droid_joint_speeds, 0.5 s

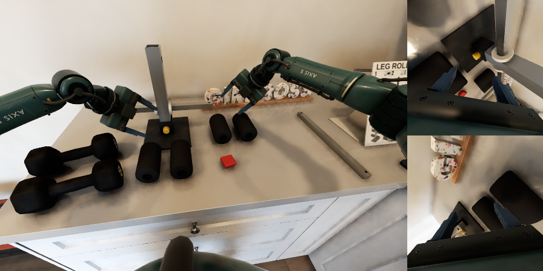R joints 91 36 -89 63 -75 60 60, 667 -188 126, 37 43 -82, -49 -66 -57, 84. L joints 84 47 -80 97 -91 55 99, 567 116 137, 40 -52 -75, 61 -45 65, 82. Torso joints 418. Base. Head -7 40. Camera 114 -10 441, 76 -9 -64, -12 -99 0

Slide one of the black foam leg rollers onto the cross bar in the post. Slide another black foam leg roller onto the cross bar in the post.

[0.22, 0.12, -0.36, 0.50, -0.67, 0.05, -0.32, 0.24, 0.39, -0.58, -0.45, 0.30, -0.58, 0.66, -0.11, 0.26, -0.007, 0.000, 0.000, 0.000, 0.00, 0.00]
